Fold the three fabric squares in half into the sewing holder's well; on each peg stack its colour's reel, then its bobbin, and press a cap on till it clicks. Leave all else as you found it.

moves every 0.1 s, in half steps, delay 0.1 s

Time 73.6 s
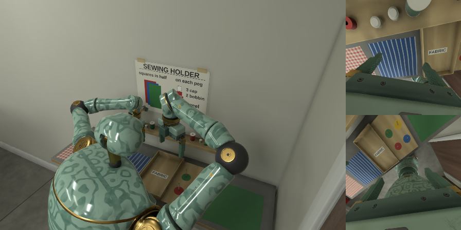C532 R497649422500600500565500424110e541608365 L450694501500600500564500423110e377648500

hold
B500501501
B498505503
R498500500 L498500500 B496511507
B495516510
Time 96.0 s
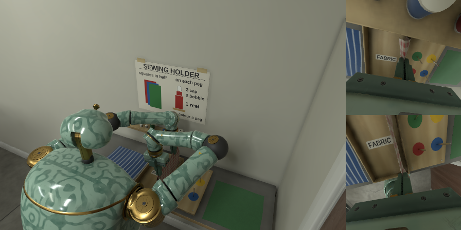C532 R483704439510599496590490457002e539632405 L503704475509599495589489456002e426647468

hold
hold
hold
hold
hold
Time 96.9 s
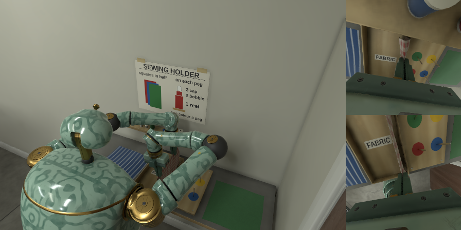C532 R483705439511599495590488457002e538633406 L503706475510599494589488457002e425648469

R492516499495500493500 L492516509497500493500
R483516503495500491500 L484514511497500491500
R477514506495500491500 L477512514498498489500
R477514506495500491500 L477512514498498489500
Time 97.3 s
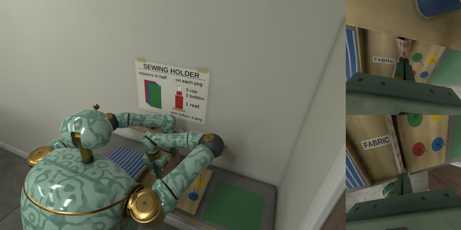C532 R482709439515599493589483457002e535634410 L502709476515599492589483457002e421650473

R477516506493500491500 L477516514497500491500e461504528
R476520508493500491500 L477520514497500491500
R476522508493500491500 L475520514496500489500
R474522508493500491500 L475520514496500489500
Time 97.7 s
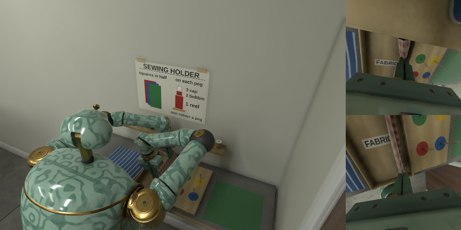C532 R477713441522597490588476458002e528635418 L498713478521597490588477458002e414652479

R474520508496500489500 L475520514496500489500
R476520508496500489500 L475520514496500489500
R476522508495500491500 L475522514496498489500
R476522508493500491500 L475522514498498489500
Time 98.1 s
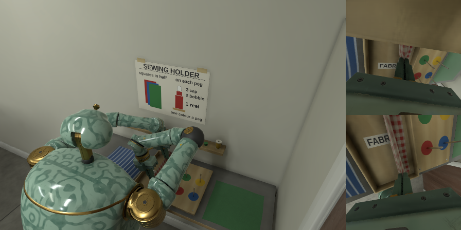C532 R473717443529595487585468459002e519637425 L493718480528595486585468459002e405656484

R476522508494500489500 L476522512498500489500
R476522508496500489500 L478522512496500489500
R476524508495500491500 L478522512496500489500
R476522508495500491500 L478522512496500489500
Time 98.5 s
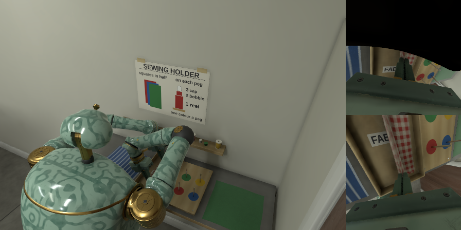C532 R468722445536592483583460461002e509640431 L488723482535592483583461460002e397661487

R478520509495500491500 L478520510497500491500
R481518507497500493500 L480518509497500493500
R483516505499500496500 L485516508497500493500
R485516506499500496500 L485516508497500493500
